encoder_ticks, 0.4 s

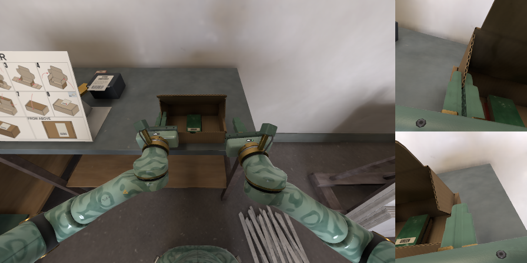R joints 24 31 -50 136 -12 -82 81, 501 -124 116, 98 9 -16, 9 -100 0, 0. L joints 32 27 -57 125 -17 -88 94, 537 116 105, 99 4 -11, 4 -100 2, 2. Torso joints 239. Base. Head 0 52. Camera 185 -2 466, 62 0 -78, 0 -100 0
2326,2399,1480,3597,1912,1120,2968,0,2418,2356,1401,3474,1849,1049,3114,2,239,0,0,2048,2048,2635

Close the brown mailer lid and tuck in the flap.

2413,2368,1589,3640,2255,968,2856,0,2418,2352,1403,3470,1857,1043,3109,0,239,0,0,2048,2048,2636
